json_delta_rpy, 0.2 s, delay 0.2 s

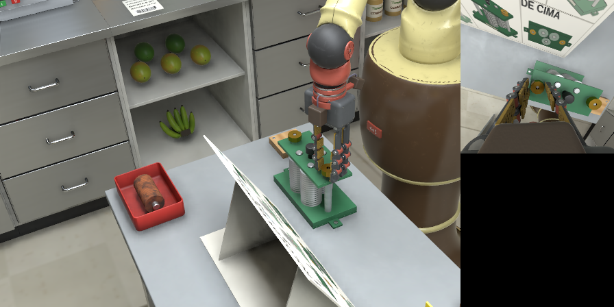R 529 261 145, 1 1 -100, 29 -96 -1, 38. Base. Camera 1118 1111 968, -32 -73 -60, -89 45 -9

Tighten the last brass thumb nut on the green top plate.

{"arm": {"position": {"x": 0.1, "y": 0.3, "z": 0.6}, "rotation": {"roll": 0.0, "pitch": 0.1, "yaw": 23.9}}}
